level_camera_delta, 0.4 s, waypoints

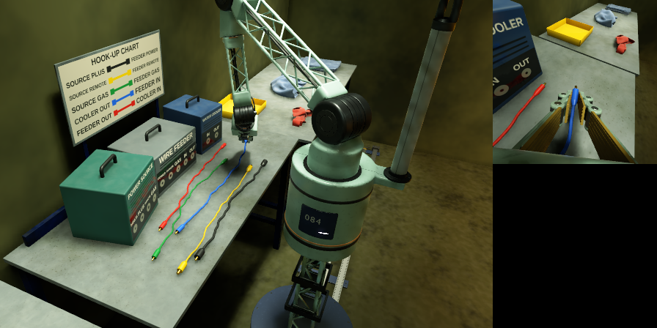R 36 912 1706, 6 72 69, 100 -2 -6, 16. Base. Camera 1006, 2 53 85, 100 -4 0

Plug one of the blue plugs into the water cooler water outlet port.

R471485517500449502492 B500500500
